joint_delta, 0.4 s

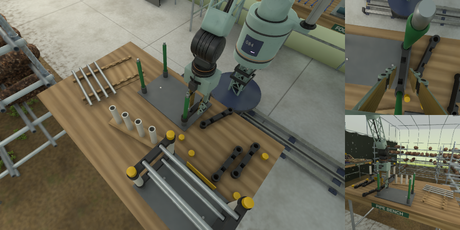R joints -5 46 102 0 32 4, 817 64 84, 0 0 -100, 1 100 0, 46. Torso joints 150. Camera 1248 312 777, -39 -36 -85, -69 72 1

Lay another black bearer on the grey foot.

R494477502500521518500
